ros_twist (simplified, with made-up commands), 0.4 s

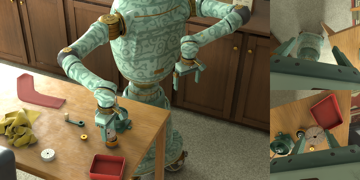R 540 -475 149, 0 1 -100, 57 -82 -1, 56. L 397 1 139, -1 0 -100, 0 -100 0, 110. Camera 1687 -980 1268, -71 39 -59, 49 87 -1

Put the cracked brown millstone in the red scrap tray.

right_twist: {linear: {x: 0.108, y: -0.073, z: -0.154}, angular: {x: 0.00, y: 0.00, z: 0.00}}
right_gripper: {position: 0.044}
left_twist: {linear: {x: 0.000, y: 0.000, z: 0.000}, angular: {x: 0.00, y: 0.00, z: 0.00}}
left_gripper: {position: 0.110}
